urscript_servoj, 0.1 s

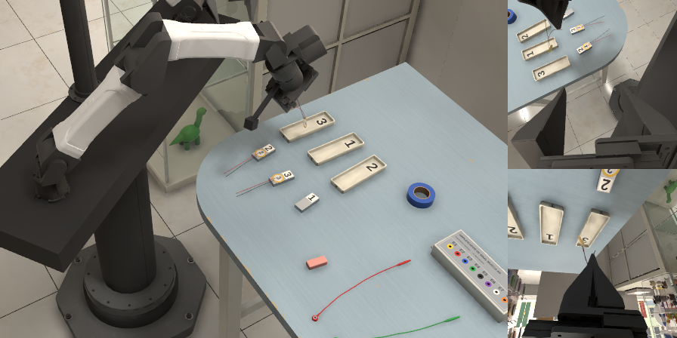R joints 43 46 57 50 71 -23, 429 94 135, 10 53 -84, -94 32 9, 0. L joints -21 -45 142 68 48 109, 243 215 230, 41 -56 -72, -82 -57 -2, 75. Camera 797 -1062 1225, -24 64 -73, 92 40 4
servoj([0.7456, 0.8076, 0.9862, 0.8676, 1.2424, -0.3957]) # right
rq_move(255) # right
servoj([-0.3610, -0.7784, 2.4835, 1.1906, 0.8422, 1.9022]) # left
rq_move(0) # left

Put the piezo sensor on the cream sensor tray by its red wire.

servoj([0.7703, 0.8630, 0.9437, 0.7868, 1.2129, -0.3954]) # right
